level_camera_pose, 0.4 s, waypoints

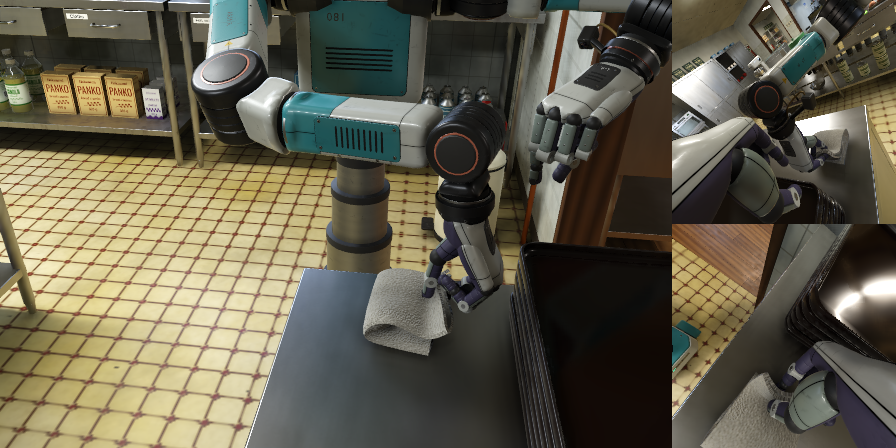R 131 476 626, -51 85 14, 82 53 -22, 0, tips 17 37 123, 22 56 121, 6 36 87, -9 31 78, -19 32 71. L 254 319 660, -14 98 -9, 83 17 52, 11, tips 15 -26 122, 15 -69 123, 6 -37 87, -9 -32 78, -18 -32 70. Camera 1321, 0 51 86, 100 0 0
R533619407449585514582553478000t500500500i500500500m500500500r500500500l500500500 L564580415486598491583517552011t500500500i500500500m500500500r500500500l500500500

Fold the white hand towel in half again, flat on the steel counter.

R533621407449585514582553478000t501506498i500496499m500499500r500500499l500501501 Lt500501499m500501500r500500499l501500500
